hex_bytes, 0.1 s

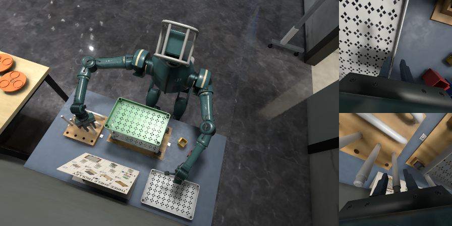R -422 1168 390, 12 96 -24, 89 0 45, 42. L 181 1240 90, 0 100 1, 31 -1 95, 26. Base. Camera 1949, 9 91 41, 99 -10 0

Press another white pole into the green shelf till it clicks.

8008008008008008009E97FA803806800800800C49800800800
